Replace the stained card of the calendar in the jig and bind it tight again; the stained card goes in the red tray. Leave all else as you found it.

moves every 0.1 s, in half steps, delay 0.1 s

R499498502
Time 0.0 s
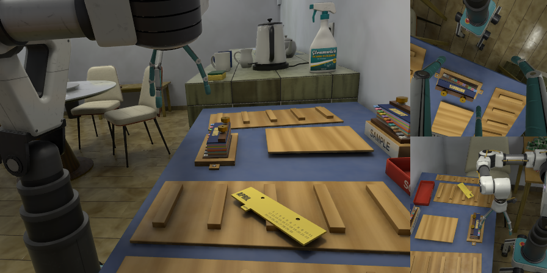C519 R478536445500600500526500597175t500404700i583548700m417548700e488489361

R504498501t500501501i498499501m502499501
R511500500t500506502i492495503m508495503e500488489
R518500498t500503500i498499500m502499500e499478485
R522500497t500503499i498499499m502499499e498474480
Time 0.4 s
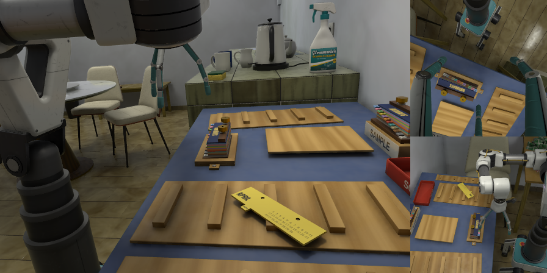C519 R479536445500600500526500597170t500408701i579545701m421545701e488489360

R525502496t500506499i496498498m504498498e498476482
R527502497t500510499i492495499m508495499e498478482
R527502495t500511499i491495499m509495499e497478484
R527500495t500501500i499499500m501499500e497478484
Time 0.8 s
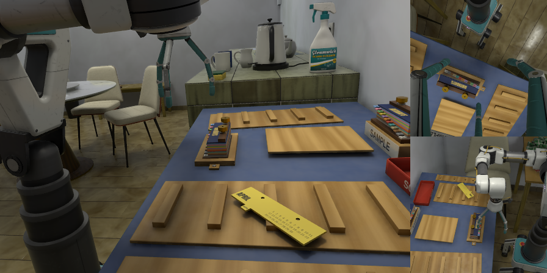C519 R484537444500600500526500597154t500417700i572541700m428541700e488484358

R527500497t500507501i491495501m509495501e498482487
R527500497t500504500i497498500m503498500
R524500498t500510500i492496500m507496500
R518500496500502500500t500510499i492496499m508496499e498492489
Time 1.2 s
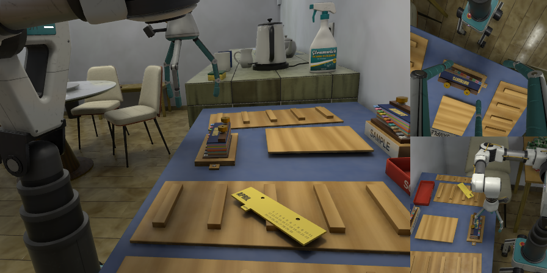C519 R489537443500600500526500597138t500424700i565537700m435537700e488481356

R511500498t500504501i494497501m506497501
Rt500510501i487492501m514492501
Rt500503500i499499500m502499500
Rt500505500i495497500m505497500
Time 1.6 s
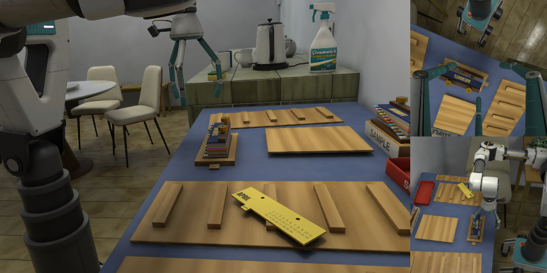C519 R491537442499600500527500596113t500435701i553531701m447531701e487480355

Rt500498499i504503499m495503499
Ri503502499
hold
Rt500499500
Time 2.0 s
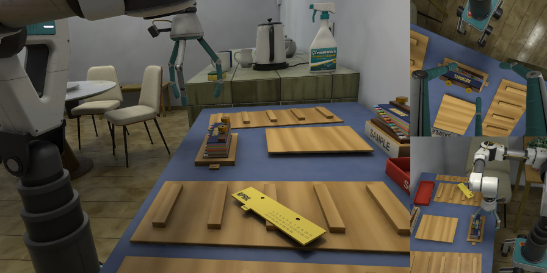C519 R491537442500600500527500596118t500434699i557533699m443533700e487480355

R497498503
hold
hold
R499498504
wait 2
R499498502500514500500t500503500i497498500m503498500
R502498501500530500500t500509500i492495500m508495500
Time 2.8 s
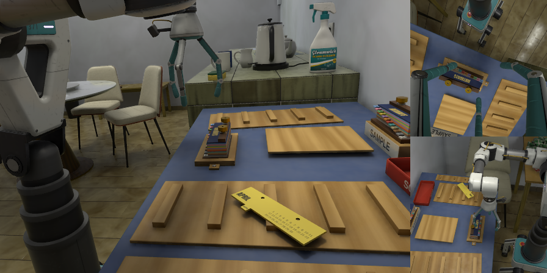C519 R491537442500600500527500596120t500434700i557533699m443533699e487480355

R506500500500552500500t500512500i489493500m510494500
R508502501498572499500t500512500i489494500m510494500
R510502501498596499500t500512500i489494500m510494500
R513502500500614500500t500512500i489494500m510494500
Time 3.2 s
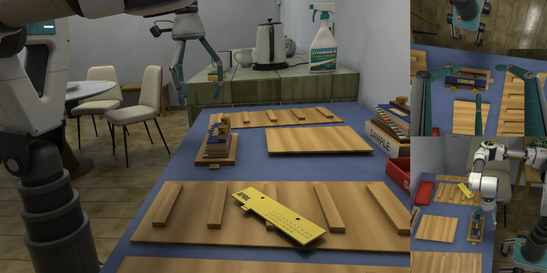C519 R493537442500600500558500582092t500448700i545526699m454526699e487479354

R513502498500626500500t500512500i490494500m510494500
R516502497500632500500t500512500i490494500m510494500
R515502499500632500500t500512500i490494500m510494500
R515502501500632500500t500511500i490494500m510494500
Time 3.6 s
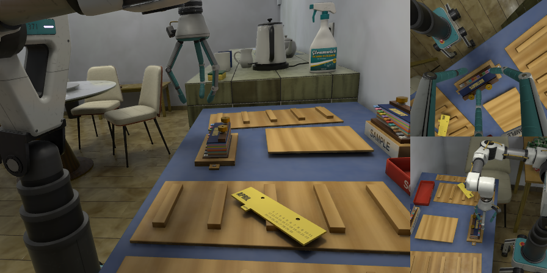C519 R495538441500600500598500519061t500464700i532518699m467519700e487478354

R513504500500632500500t500503499i497498499m504498499
R513504498500634500500t500508498i491495498m510495498
R513502498498634499500t500502500i498499500m503498500
R515502499498634499500t500504500i496497500m505497500
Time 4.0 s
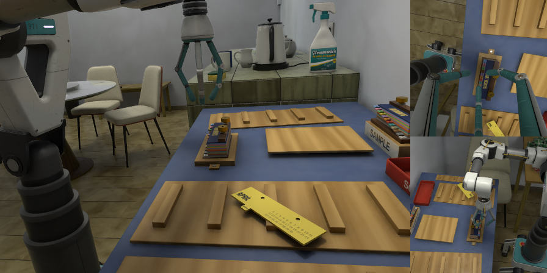C519 R498539441500600500582501442039t500474698i522513698m478513698e487477353

R515502501500632500500t500498501i502501501m499501501
R515504501500632500500
R515502499501634498500
R515502499498634499500
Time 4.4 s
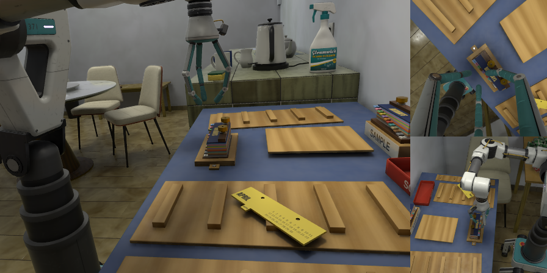C519 R501540440499600500514500401039t500474699i523513699m478513699e487476353

R513502498498634499500
R513504498500632500500
R515504499501632498500
R515502499500632500500
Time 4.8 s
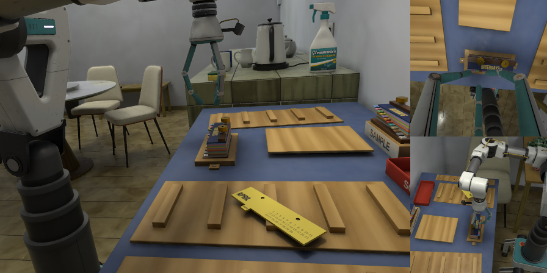C519 R504540440500600500438500422040t500474699i523513699m478513699e487474353

R515502501500634500500
R513502500500634500500
R515504499500634500500
R515502499500632500500
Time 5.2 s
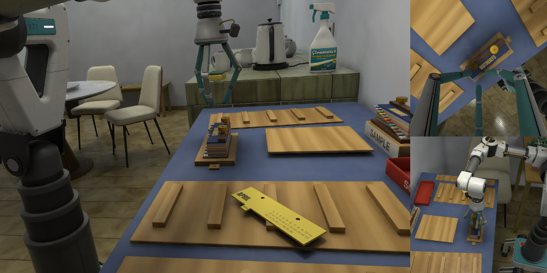C519 R506541439500600500400500491040t500474699i523513699m478513699e486473353

R515504499500632500500
R513502498498632499500
R513502498500632500500
R515502501500630500500
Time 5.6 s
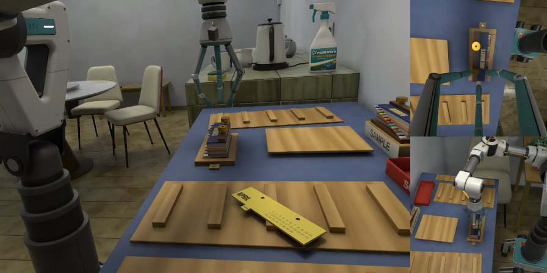C519 R509542438500600500425500566040t500474699i523513699m478513699e486471353

R513502500500616500500
R511502500500600500500e499488504
R506500500500576500500
R504500501500554500500
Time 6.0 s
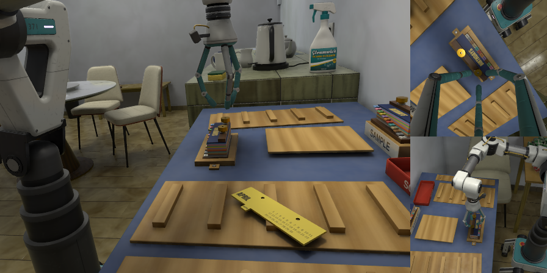C519 R512542438500600500483500599040t500474699i523513699m478513699e486469353

R502500501500530500500
hold
R499498502
hold
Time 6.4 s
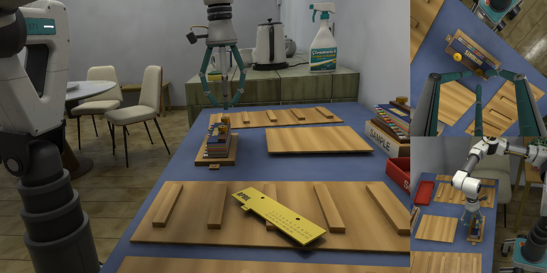C519 R512543438500600500502500600040t500474699i523513699m478513699e485468353

hold
R497506503500504500500
R497518503500510500500t500501500i499499500m500499500
R496534501500516500500t500503499i496498499m504497499
R496544501500518500500t500502500i499500500m501499500
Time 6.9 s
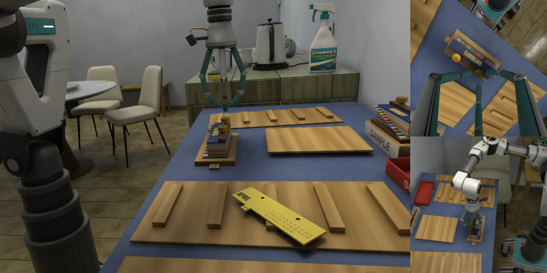C519 R512545438500600500505500600039t500474699i523513699m478513699e486469353

R496542501500514500500
R497534503t500504499i495497499m505497499
R497520503t500501501i500500501m501500501
Rt500501500i499499500m502499500
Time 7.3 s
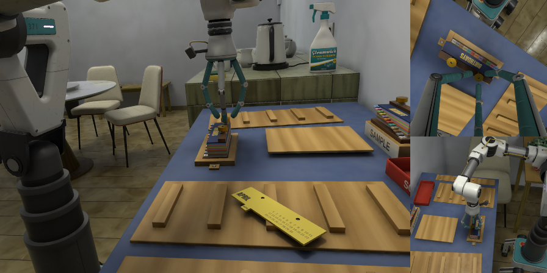C519 R512552438500600500513500599030t500478698i519511698m482510699e486472353

Rt500506499i494496499m507496498
R499498502t500502500i498499500m502499500
Rt500505499i494497499m506496499
R499500502t500507498i491495497m510494497
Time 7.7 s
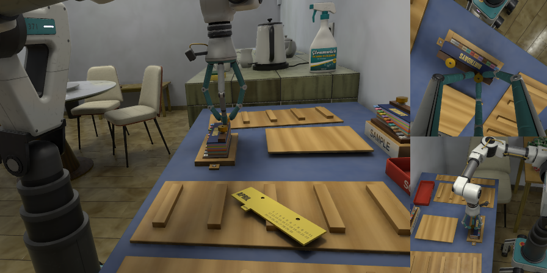C519 R512552438500600500513500599024t500481699i516509698m485509699e486473353

Rt500511497i487492496m514492495
Rt500506499i493496498m508495497
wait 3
R497502501500474500500
R497504501498446499500t500506498i491496497m509495497
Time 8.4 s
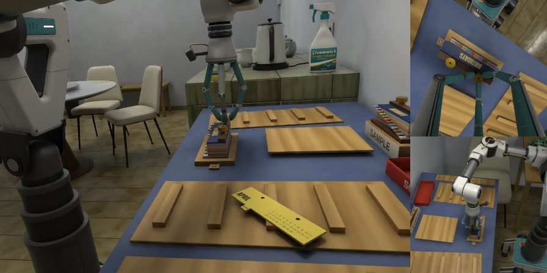C519 R512553438500600500513500599019t500484698i514508698m487507698e486473353

R499504502498430499500t500507498i491495497m510495497
R499504502500430500500t500508497i490492496m513495495
R499502502500434500500t500509497i489489496m516496495
R497502501500438500500t500510497i489487495m518497495
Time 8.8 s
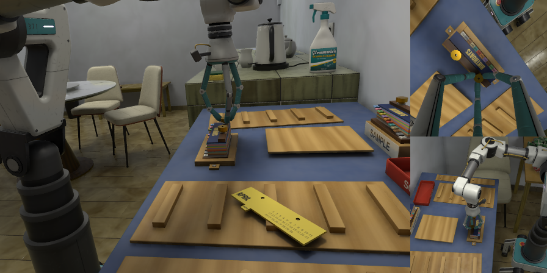C519 R512553438500600500478500598018t500485698i512510698m486504698e486474353

R497502501498444499500i490485495m519499495
R497502503498450499500i491484495m519502495
R497502501500452500500i493482495m520503495
R497502501500452500500
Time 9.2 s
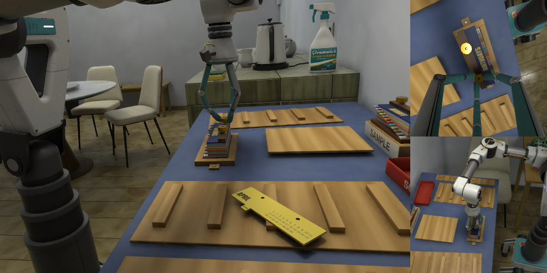C519 R512553438500600500446500584018t500484698i510512698m486503698e487475353

R498500499500452500500t500511496i494480495m514498495
R496500499498454499500
R497500497498454499500i495478495
R497500497498456499500m514501496
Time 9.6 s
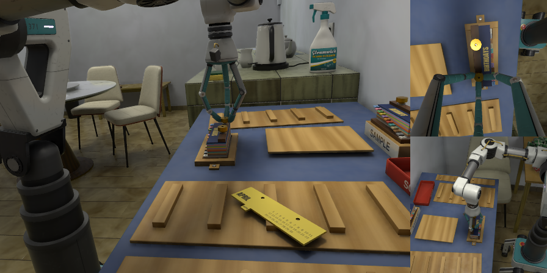C519 R512553438500600501425500566016t500484698i509512697m490505697e487476353

R499500497500468500500
Rt500512496m514504496
hold
hold
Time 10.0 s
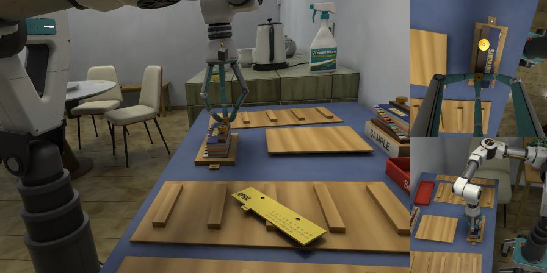C519 R512553439500600501413500550016t500484698i508512697m489504697e487476353

Ri498479496m510498497
R499500497498500499500t500512496i499480496m504493498
R499500497498508499500m503492498
R499498496498518499500
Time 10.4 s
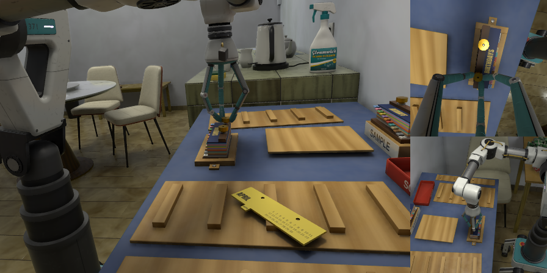C519 R512553439500600501413500549016t500482698i507511697m495510696e487476353

R499496496500528500500i500482497m502493499
R499496496500534500500t500510497i497492498m502495499
R499496496500526500500t500504499i499496499m500498500
R499498496500516500500t500499500i499500500m499500500
